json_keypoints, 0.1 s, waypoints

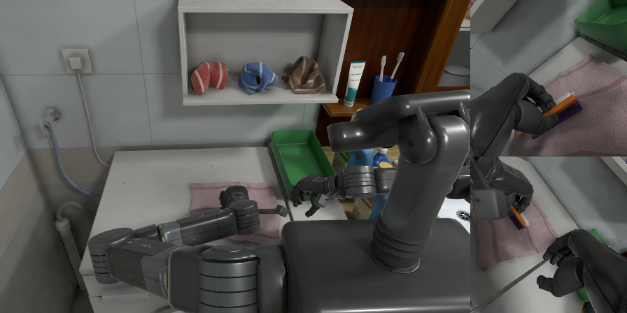R 422 -9 93, 13 8 -99, 82 55 15, 29, tips 15 25 125, 21 69 125, 4 69 125, -12 70 122, -28 71 109. L 477 171 38, 39 4 -92, -92 -8 -39, 8, tips 15 -34 125, 21 -57 126, 4 -58 124, -13 -56 122, -28 -54 109. Base. Camera -301 249 786, 81 -7 -58, -6 -100 3
{"right": {"points": [406.6, -18.6, 211.6, 401.8, -22.2, 89.3, 441.7, 4.6, 96.7], "thumb": [15.1, 25.1, 124.8], "index": [21.2, 68.6, 125.5], "middle": [3.7, 69.0, 125.4], "ring": [-12.4, 69.6, 122.1], "little": [-28.0, 71.0, 109.0]}, "left": {"points": [430.1, 166.6, 148.8, 463.7, 169.8, 32.8, 489.4, 172.2, 43.7], "thumb": [14.9, -34.4, 124.7], "index": [21.1, -57.1, 125.8], "middle": [4.0, -57.7, 124.5], "ring": [-13.0, -56.4, 122.0], "little": [-27.6, -53.6, 108.9]}, "base": [0.0, 0.0, 0.000]}

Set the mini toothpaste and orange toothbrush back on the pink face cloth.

{"right": {"points": [406.4, -18.7, 211.7, 401.3, -22.6, 89.3, 442.1, 4.8, 96.9], "thumb": [15.0, 25.3, 124.8], "middle": [3.7, 69.1, 125.3], "ring": [-12.4, 70.3, 122.1], "little": [-27.9, 71.1, 109.0]}, "left": {"points": [431.2, 162.9, 142.9, 468.4, 166.3, 28.4, 486.7, 168.0, 36.2], "thumb": [15.5, -44.9, 121.8], "index": [20.6, -50.0, 123.4], "middle": [4.4, -56.7, 124.4], "ring": [-12.5, -54.0, 120.9], "little": [-27.5, -53.3, 108.9]}, "base": [-0.3, 0.0, 0.000]}
